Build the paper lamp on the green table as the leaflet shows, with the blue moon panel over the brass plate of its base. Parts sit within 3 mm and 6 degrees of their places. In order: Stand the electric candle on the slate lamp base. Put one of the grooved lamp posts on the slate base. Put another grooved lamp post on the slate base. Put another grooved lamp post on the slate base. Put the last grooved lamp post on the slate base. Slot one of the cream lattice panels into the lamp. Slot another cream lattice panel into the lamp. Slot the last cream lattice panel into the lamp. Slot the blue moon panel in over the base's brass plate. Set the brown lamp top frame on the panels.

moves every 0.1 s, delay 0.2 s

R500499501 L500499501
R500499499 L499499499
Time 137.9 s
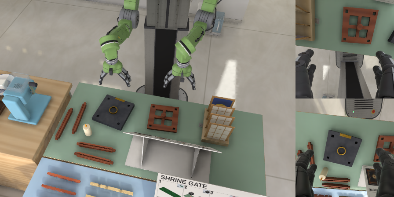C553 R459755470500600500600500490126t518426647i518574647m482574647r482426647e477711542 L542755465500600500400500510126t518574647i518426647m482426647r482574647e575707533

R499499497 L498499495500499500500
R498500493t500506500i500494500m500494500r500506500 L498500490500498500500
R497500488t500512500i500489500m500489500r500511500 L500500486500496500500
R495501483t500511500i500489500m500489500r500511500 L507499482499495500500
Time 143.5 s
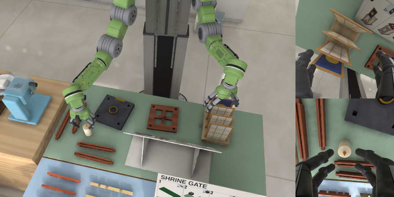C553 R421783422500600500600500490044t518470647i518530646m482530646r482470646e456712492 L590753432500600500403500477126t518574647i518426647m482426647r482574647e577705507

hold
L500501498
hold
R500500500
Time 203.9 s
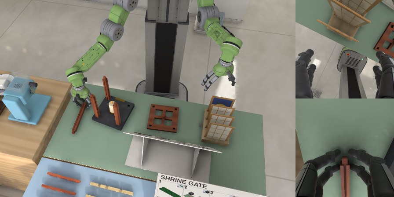C553 R409806471500600500598500482013t518486646i518515647m482517647r482483647e454720529 L592752464500600500403500477126t518574647i518426647m482426647r482574647e580705539

Rt500505500i500495500
Rt500505500i500495500
Rt500502500i500497500m500499500r500501500
Rt500502498i500495497m500494498r500506498
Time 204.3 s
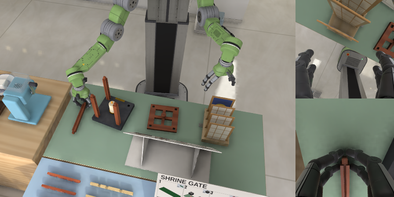C553 R410806471500600500598500482000t518493647i518509647m482517647r482483647e454720530 L592753464500600500403500477126t518574647i518426647m482426647r482574647e580705539

Rt500505497i500490495m500489496r500511496
R500500501t500508496i500487494m500486495r500514495
R500495501
R500488501i500489495
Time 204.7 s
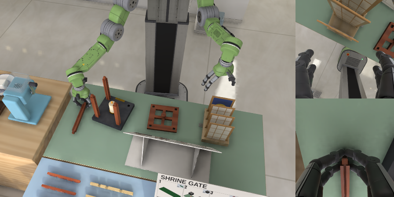C553 R410806472501600500598499482000t518494646i518506646m482516646r482484646e454720529 L592753464500600500403500477126t518574647i518426647m482426647r482574647e580705539

R500477501
R501466501
R501457500
R500452500t500504498i500493497m500492497r500508497
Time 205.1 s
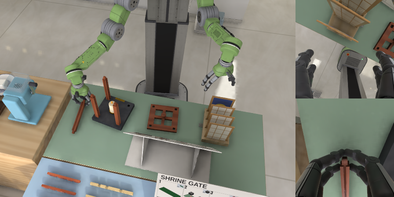C553 R409800472500600500598500482000t518494646i518506646m482515646r482484646e455720531 L592752464500600500403500477126t518574647i518426647m482426647r482574647e580705539

R500449500t500500499i500498499m500496499r500504499
R500449500i500499499
R500449500
R500450500
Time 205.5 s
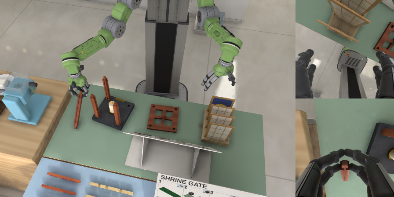C553 R409779472500600499598500482000t518493646i518506646m482516646r482484646e457718533 L592752464500600500403500477126t518574647i518426647m482426647r482574647e580705539

R500455500i500498499
R500461500
R501473501
R501483501t500503500i500497499
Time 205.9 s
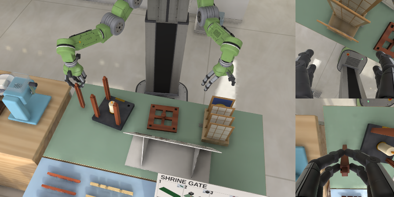C553 R409759471500600499598500482000t518493646i518507646m482516647r482484646e456712532 L592752464500600500403500477126t518574647i518426647m482426647r482574647e580705539

Re499491499 Le500501499
R500497501
hold
hold
